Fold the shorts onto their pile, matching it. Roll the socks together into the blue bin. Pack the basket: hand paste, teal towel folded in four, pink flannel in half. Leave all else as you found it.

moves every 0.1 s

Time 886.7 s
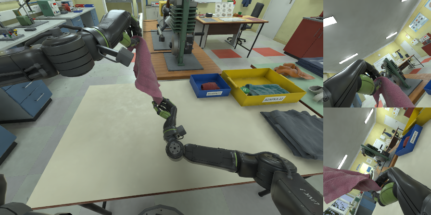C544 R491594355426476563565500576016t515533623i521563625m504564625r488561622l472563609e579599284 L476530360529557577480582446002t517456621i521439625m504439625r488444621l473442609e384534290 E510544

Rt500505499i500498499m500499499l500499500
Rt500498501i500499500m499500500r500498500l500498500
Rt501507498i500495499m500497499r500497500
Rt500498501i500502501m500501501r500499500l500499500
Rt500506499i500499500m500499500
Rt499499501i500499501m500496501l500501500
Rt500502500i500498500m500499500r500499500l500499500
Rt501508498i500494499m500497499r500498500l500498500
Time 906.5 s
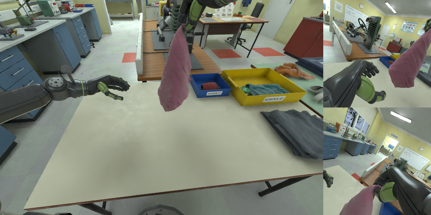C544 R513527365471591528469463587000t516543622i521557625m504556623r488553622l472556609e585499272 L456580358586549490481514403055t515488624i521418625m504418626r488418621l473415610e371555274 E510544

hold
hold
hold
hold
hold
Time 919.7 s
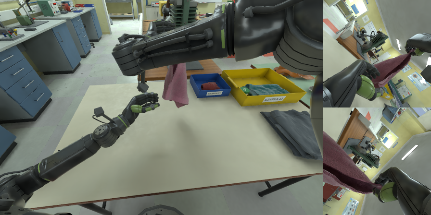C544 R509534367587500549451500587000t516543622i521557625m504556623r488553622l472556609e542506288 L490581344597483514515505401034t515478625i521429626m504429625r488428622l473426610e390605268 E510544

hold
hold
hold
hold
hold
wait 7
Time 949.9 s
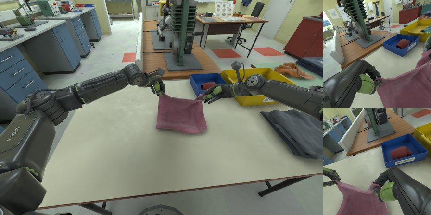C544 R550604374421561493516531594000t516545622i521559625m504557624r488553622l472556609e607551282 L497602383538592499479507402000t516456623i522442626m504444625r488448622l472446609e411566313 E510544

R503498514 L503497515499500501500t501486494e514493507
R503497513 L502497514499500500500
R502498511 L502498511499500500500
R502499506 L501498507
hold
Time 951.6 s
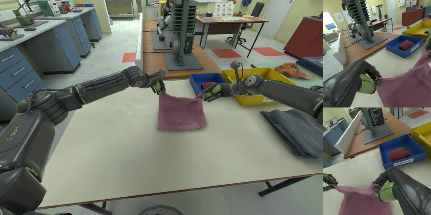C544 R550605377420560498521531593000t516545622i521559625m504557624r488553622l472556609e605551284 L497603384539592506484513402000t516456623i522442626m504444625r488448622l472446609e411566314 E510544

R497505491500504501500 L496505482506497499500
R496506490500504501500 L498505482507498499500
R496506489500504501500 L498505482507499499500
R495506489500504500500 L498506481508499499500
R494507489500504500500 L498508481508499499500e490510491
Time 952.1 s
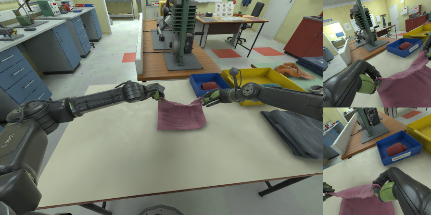C544 R548608372420560504528531591000t516545622i521559625m504557624r488553622l472556609e607548281 L495606375540590520488527404000t516456623i522442626m504444625r488448622l472446609e404571309 E510544

R493507489499503501500 L498509481508498499500
R493508488499503501500 L498508481508498499500
R493509488500503501500 L498509482508499499500
R493509488500503501500 L499508483507499499500
R492509489500503500500 L499508483506499499500
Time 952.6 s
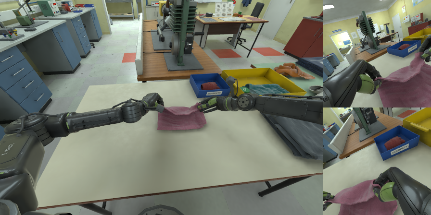C544 R545614367419558508532533589000t516545622i521559625m504557624r488553622l472556609e607544281 L495612366541585533491540409000t516456623i522441626m504444625r488448622l472446609e400579303 E510544

R491509489500502500500 L499508484506499499500
R491509489500502501500 L499509486505499499500
R492509488500502501500 L499509486505499499500
R492508489500502500500 L499508487505499500500
R493507490500502500500e487489508 L499507488504499500500
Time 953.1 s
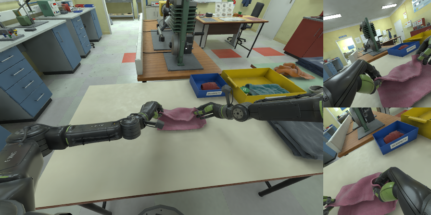C544 R540619361419557511535533588000t516545622i521559625m504557624r488553622l472556609e601536284 L494617359541581542493549413000t516456622i522441626m504444625r488448622l472446609e398587299 E510544

R496504494 L500504493
L501500497501500500500
L501499499
hold
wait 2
R500500497 L499500497
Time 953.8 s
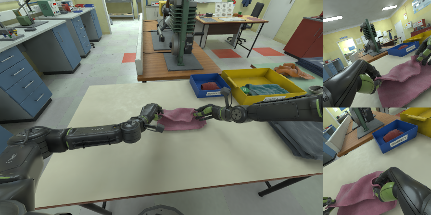C544 R540620361419557512536533587000t516545622i521559625m504557624r488553622l472556609e600535285 L494618358541580544493550414000t516456622i522441626m504444625r488448622l472446609e398588298 E510544

R501500494 L499501495501499500500
R502500493e504501497 L500501494
R502500494e505503497 L500501494502500500500e500500501
R501501494e505504497 L500501495
R501500494501500500500e504501497 L500501495501500501500
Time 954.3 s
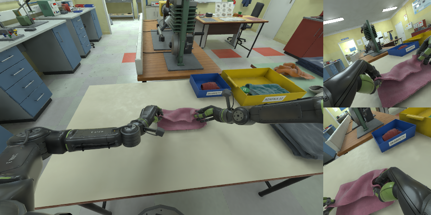C544 R541621358419557512536533587000t516545622i521559625m504557624r488553622l472556609e601535284 L494618356540579546494552415000t516456622i522441626m504444625r488448622l472446609e398588297 E510544

R502500494e505503497 L500502495501499501500
R503500494 L499502495
R503499494 L500502495501500500500
R504499495 L500502496
R504499495 L500502496501500500500
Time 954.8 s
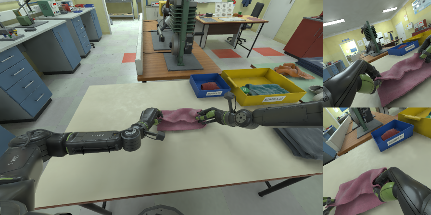C544 R542621355419557512536532588000t516545622i521559625m504557624r488553622l472556609e604535282 L494620354539579547494553416000t516456622i522441626m504444625r488448622l472446609e398590296 E510544

R504499495 L499502496
R504499495 L499501496501500500500
R504500495 L499501497
R504500495 L500501497501499500500
R503500495 L500501497
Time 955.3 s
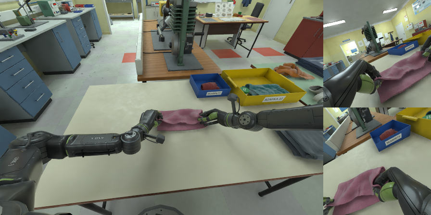C544 R545622353419557512536532588000t516545622i521559625m504557624r488553622l472556609e606536280 L494621353539578549495555416000t516456622i522441626m504444625r488448622l472446609e398592295 E510544

R503499495 L500501496501499501500
R504499495 L500501496501499501500
R504500495 L500501497501499500500
R503500495e506505495 L500501497501499500500
R503500495 L500501497502499500500
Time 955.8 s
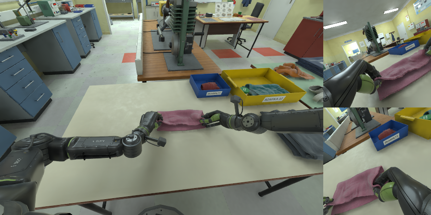C544 R547622351419557512536532588000t516545622i521559625m504557624r488553622l472556609e609536278 L494622351537578551496556417000t516455622i522441626m504444625r488448622l472446609e399593295 E510544

R504500495 L500500496502500500500
R503500496
hold
hold
hold
hold
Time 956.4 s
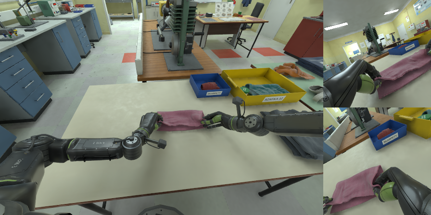C544 R548622350419557512536532588000t516545622i521559625m504557624r488553622l472556609e610537276 L494623351537577552496557418000t516455622i522441626m504444625r488448622l472446609e399594294 E510544

R501498498 L500500498501497502500
R502497497 L500502497501494503500
R503497496 L501503495500494504500t501487495
R502498496 L500503495499495504500t501488495
L500502497495496504500t500493497i499509497m500502499r500498500l500498500
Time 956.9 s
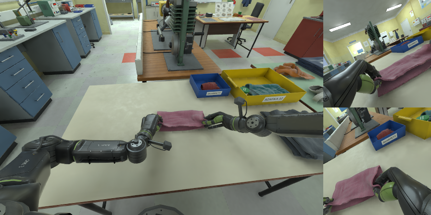C544 R549622348419557512536532588000t516545622i521559625m504557624r488553622l472556609e611536275 L494624349529579554499557418000t516455623i522441626m504444625r488448622l472446609e403597295 E510544

L500499500491497503500t499504500i499502499m500498500r500493500l500494500
L500497500489498503500t499511502i499498500m500495501r500491500l500492500
L500498499488499503500t499513502i499497500m500494501r500491500l500493500
L501498499489499503500t499513502i499495500m500494500r500494500l500493500e506490511
L500498499489499503500i500495500m500495500r500495500l500494500
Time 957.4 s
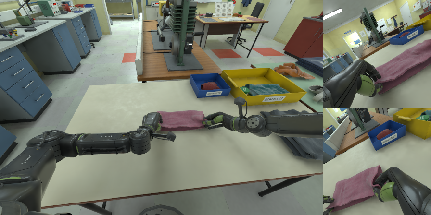C544 R549622348419557512536532588000t516545622i521559625m504557624r488553622l472556609e611536275 L494625349522590539500540408014t515468624i521439626m504438626r488438621l472437609e406594300 E510544

L500498499490499503500t500504500l500495500
L500499499491499503500t500503500i500496500m500496500r500496500l500495500
L500499499491499504500i500497500r500497500l500497500
L500499499491499504500t500504500i500496500m500496500r500496500l500496500
L500499499492499503500r500497500
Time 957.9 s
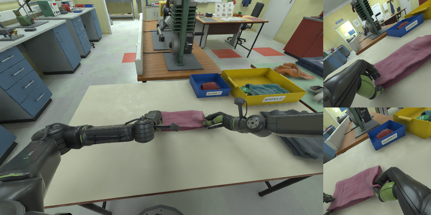C544 R549622348419557512536532588000t516545622i521559625m504557624r488553622l472556609e611536275 L494625348516596522499523403026t515473625i521433626m504433625r488433622l472430609e409591304 E510544

L500500498493499503500t500504500i500496500m500496500r500496500l500496500
L500500498494499504500r500497500
L501499498494500504500t500504500i500496500m500496500r500496500l500496500
L500499498495500503500
L500499498496499503500t501505500i500496500m500496500r500496500l500496500
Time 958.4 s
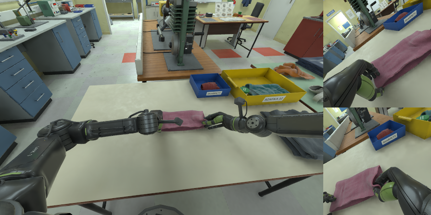C544 R549622348419557512536532588000t516545622i521559625m504557624r488553622l472556609e611536275 L494625346509599511499511401036t514478625i521428626m504427626r487427622l472425609e413590306 E510544

L500500497497499503500
L500499497498500503500
Lt500501500
L500499499
hold
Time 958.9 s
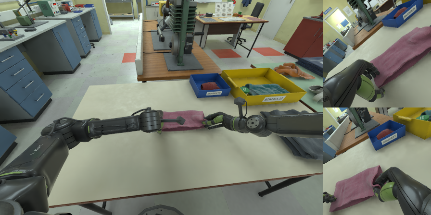C544 R549622348419557512536532588000t516545622i521559625m504557624r488553622l472556609e611536275 L494625346505600507499507400042t515482625i521425626m504425625r487424622l472422609e415589308 E510544

hold
R501499497
R502499494e505503495
R501498494t501505498i500492498m500498500r500502500l500501500e505503495
Rt500495501i500499499m500502501r500506500l500506500
R499498497t499488502i500503500m500504501r500508500l500507500
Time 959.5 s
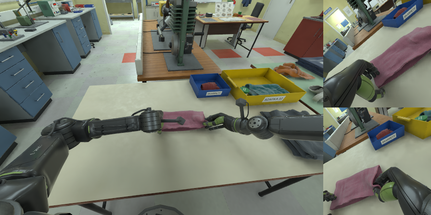C544 R549622347419557512536532588000t516543622i521558625m504557624r488555622l472557609e612537273 L494625346505600507499507400042t515482625i521425626m504425625r487424622l472422609e415589308 E510544

R498498497t499486502i500505500m500507501r500509500l501508500
R498498497t500487502i500507501m500506501r500507500l500507500
R498498497i500505500m500505500r500506500l500506500
R498498496i500504500m500504500r500504500l500505500e502502498
R498498496t500496500i500504500m500504500r500504500l500505500e503502497
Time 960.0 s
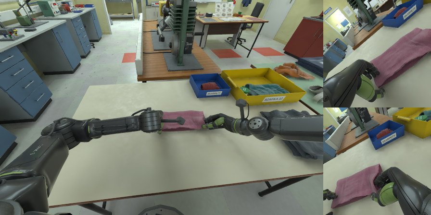C544 R549621345419557512536532588023t515528625i521566625m504566625r488566622l472568609e613537273 L494625346505600507499507400042t515482625i521425626m504425625r487424622l472422609e415589308 E510544

R499498497i500504500m500504500r500504500
R499497497t500496499i500504500m500504500r500504500l500504500
R503498497t500497500i500503500m500503500r500503500l500503500
R507498497t500495500i500504500m500504500r500504500l500504500
R511497497 L499496499
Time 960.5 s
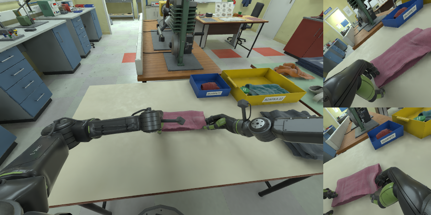C544 R550621344419557512536532588033t515523624i521571625m504571625r488572622l472574609e614537271 L494625346505600507499507400042t515482625i521425626m504425625r487424622l472422609e415589308 E510544

R513495497t500496500i500504500m500504500r500504500l500504500 L499491499
R516493497t500497500r500503500 L496483499
R517491498t500496500i500504500m500504500r500504500l500504500 L491477499
R518488499501499501500 L484473497e487484502
R511491499 L479472494
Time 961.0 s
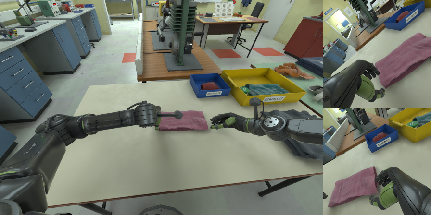C544 R559617343418556512535532588044t515517625i521577625m504577625r488577622l472579609e619537263 L490616345505600507499508400042t515482625i521425626m504425625r487424622l472422609e412585308 E510544

R503496499 L485481495
L494493498
R499499500
hold
Rt500498500i500501500m500502500r500502500l500502500
